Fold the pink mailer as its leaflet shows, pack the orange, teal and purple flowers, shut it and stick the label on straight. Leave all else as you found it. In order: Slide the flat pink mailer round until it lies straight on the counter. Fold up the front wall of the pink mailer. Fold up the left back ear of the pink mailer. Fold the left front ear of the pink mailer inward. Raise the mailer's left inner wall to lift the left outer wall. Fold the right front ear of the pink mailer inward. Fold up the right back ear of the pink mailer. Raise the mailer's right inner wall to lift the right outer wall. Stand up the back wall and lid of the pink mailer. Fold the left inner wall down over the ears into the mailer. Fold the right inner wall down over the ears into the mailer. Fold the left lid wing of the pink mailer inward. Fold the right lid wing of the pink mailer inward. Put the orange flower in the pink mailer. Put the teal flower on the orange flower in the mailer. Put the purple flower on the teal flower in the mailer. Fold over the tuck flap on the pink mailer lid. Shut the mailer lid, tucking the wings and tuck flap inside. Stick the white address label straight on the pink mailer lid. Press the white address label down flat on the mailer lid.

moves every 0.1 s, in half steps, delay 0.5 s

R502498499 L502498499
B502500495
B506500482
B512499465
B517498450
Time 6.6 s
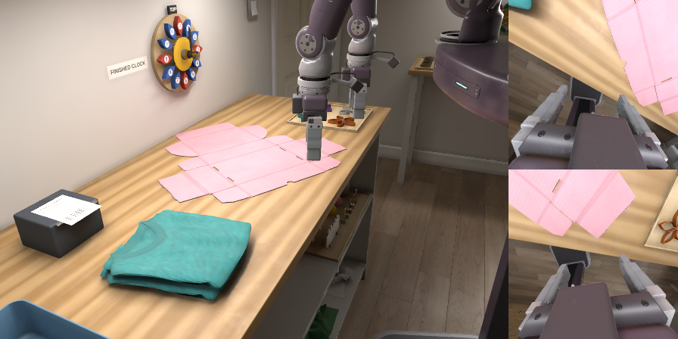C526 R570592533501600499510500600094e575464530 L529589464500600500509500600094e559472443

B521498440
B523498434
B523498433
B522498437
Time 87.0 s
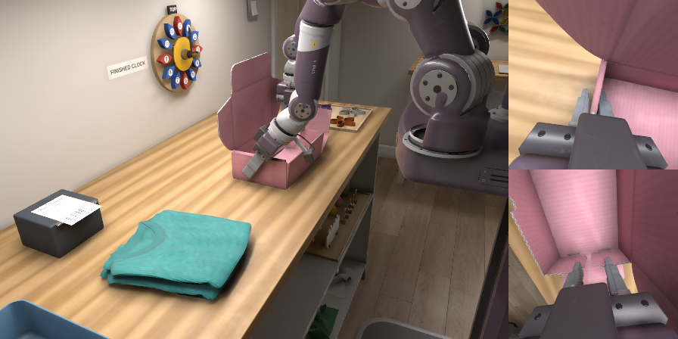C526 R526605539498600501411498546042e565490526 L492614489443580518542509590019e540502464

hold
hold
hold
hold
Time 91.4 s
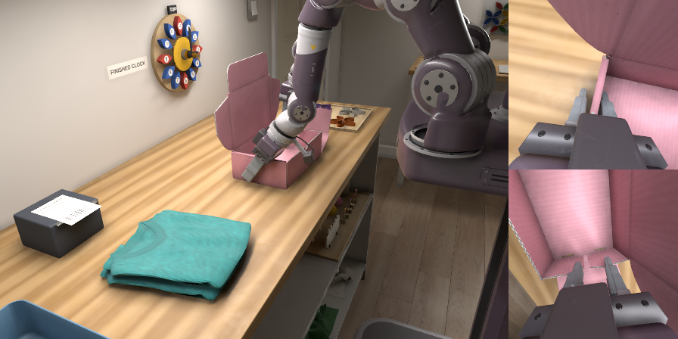C526 R525605540488599507412486546041e566488524 L492616489445582516542511590025e539504465

L493522495
hold
hold
hold
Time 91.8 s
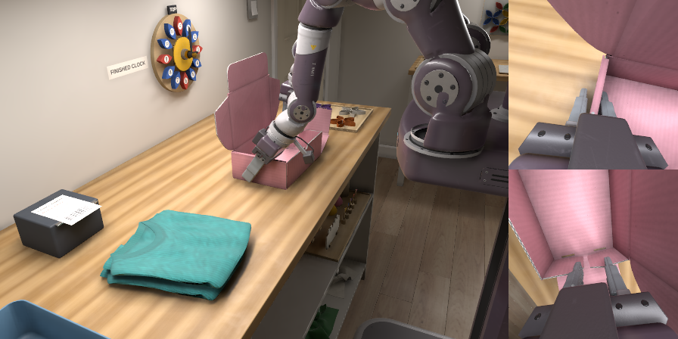C526 R525605540488599507412486546041e566488524 L492617489445582516542511590020e539504465

hold
L494510496504500507506
L495500498505502506514
R503514496498500496500 L496490502507504505500
L500484504510506502500
L500486504
L501494502504502503500
hold
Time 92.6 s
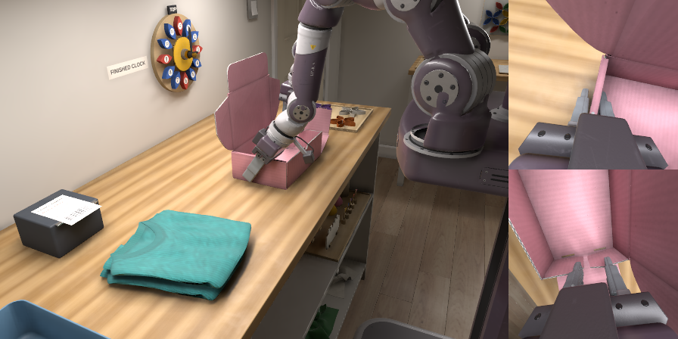C526 R525605540488599507412486546041e566488524 L492616489446582516542510590024e539504464

hold
hold
R503500496 L502508499500500500481
R505484497497502499504 L503516496
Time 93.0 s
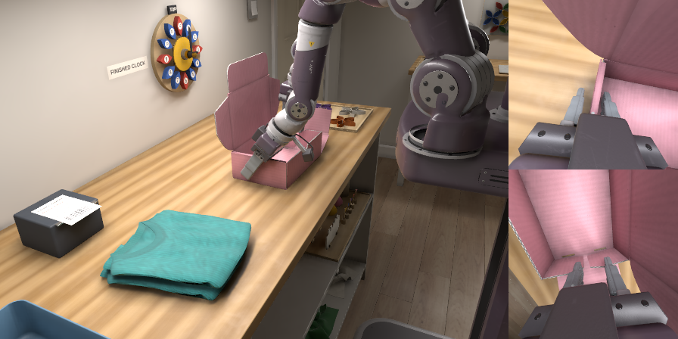C526 R525605539489599507412487546041e566488524 L492614490446581522545506589034e540502462

R511464499497508504500
R518450500496518509500
R521452507496536518500 L502506495500500500500
R522456516497552524503 L503506496
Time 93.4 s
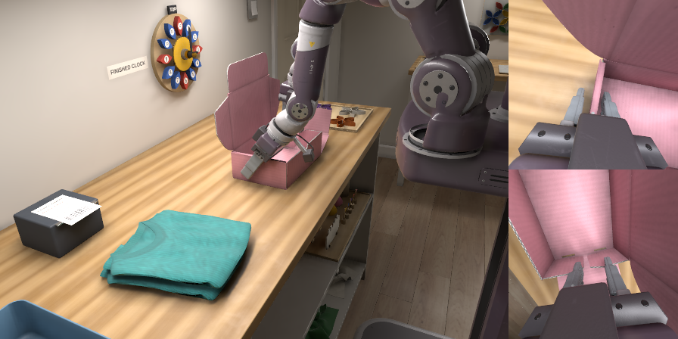C526 R525605539489599507412487546041e566488524 L492614490445581523545506589034e540502462

R519464529497558526500
R517472538497558526500
R516476546496560527500 L503504496
R517482547494558528503
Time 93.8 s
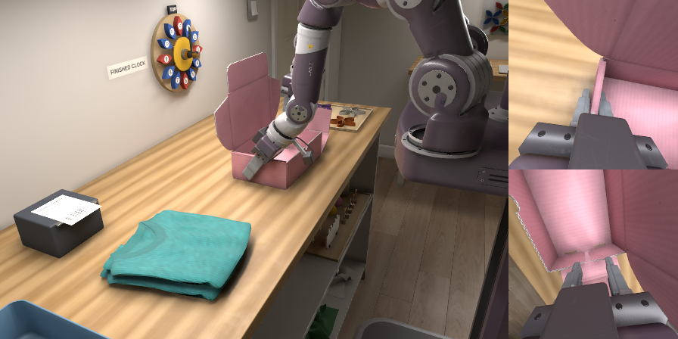C526 R527598540486599506416485552045e572483523 L492615490445581523545505589016e539503462

R520486548493558530500
R521490550494556532500
R521496550492556533500
R523498549489556532500
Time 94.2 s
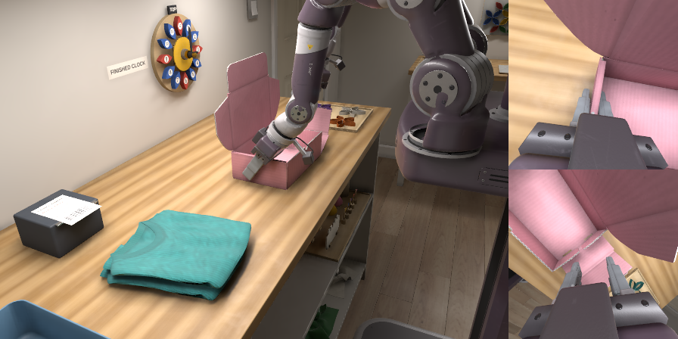C526 R531590546471595513448474581048e581476524 L492615490446581523546505589016e539503462

R523500549489556532500
R522502547489552532504
R522504547485540532500
R521508546481524530503
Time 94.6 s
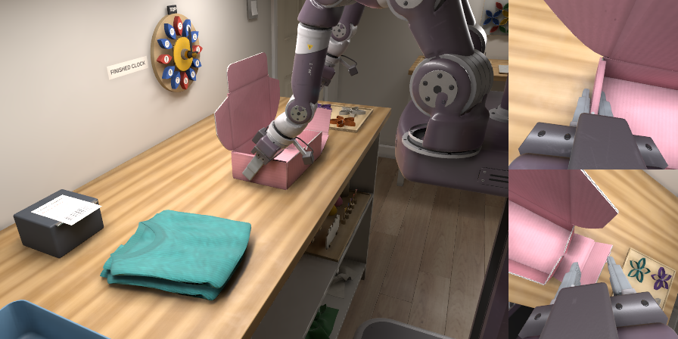C526 R535587556458588523494472596051e586474527 L492615490446581523546505589016e539503462

R514540540474508524500
R504568529470494520500
R501552515479492513500
R501518502
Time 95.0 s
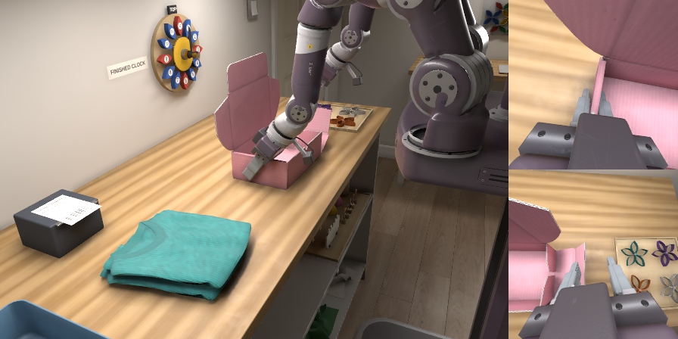C526 R539588567450579536539484591055e587476533 L492615490446581523546505589016e539503462

hold
hold
R501500497500500500500
R502500499
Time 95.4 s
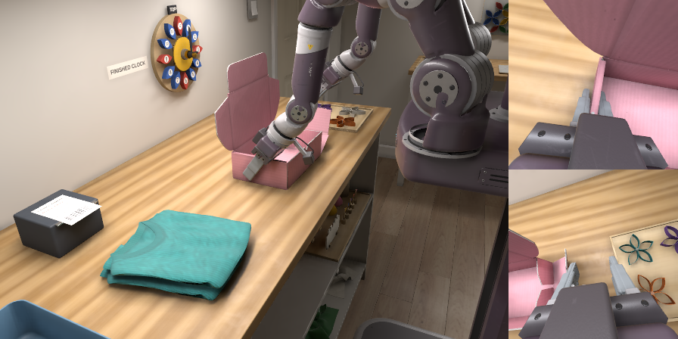C526 R542596576438574526548509587058e588485549 L492615490446581523546505589016e539503462

R491496487495498503503
R469492464484494508500
R459492449477490512503
R465496444475490513500
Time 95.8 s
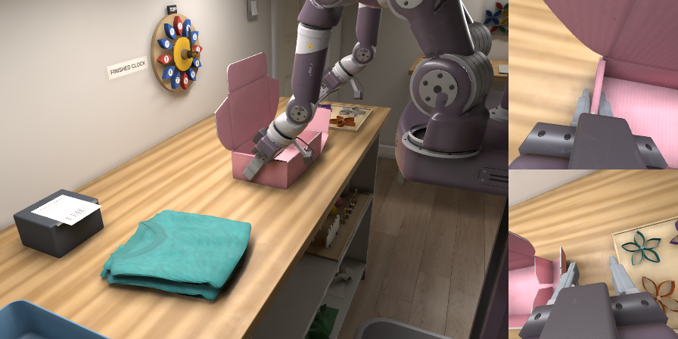C526 R542598576436574523546513588058e588487552 L492615490446581523546505589016e539503462

R469504444473492514506
R468514442465492515500
R468520440462492517500
R469520439462492517500
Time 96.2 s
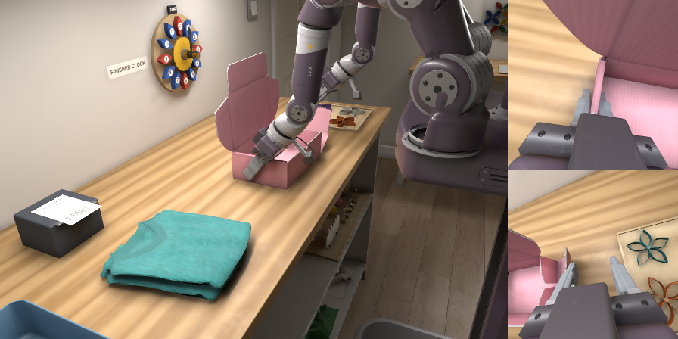C526 R539598573434573518544519588061e587488551 L492615490446581523546505589016e539503462

R470514437468496516500
R469506435475498513500
R470502437489498505494
R471500438503496496500
